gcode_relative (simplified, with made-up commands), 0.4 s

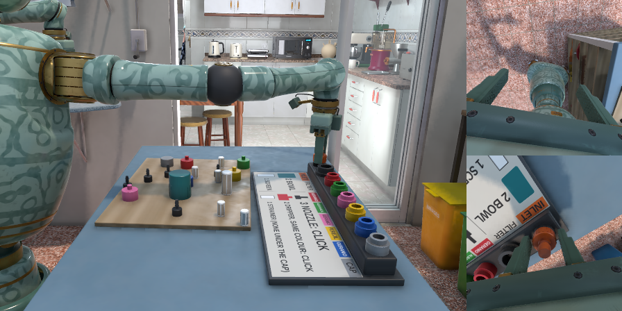R 388 -741 72, 1 1 -100, 100 -5 1, 43. L 440 130 231, 0 0 -100, 0 -100 0, 110. Base. Camera -651 -842 384, 91 30 -30, 32 -95 1

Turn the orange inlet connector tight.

T1 G91 G1 X0.1 Y0.7 Z-0.5 A0.0 B0.0 C0.3 S24.2
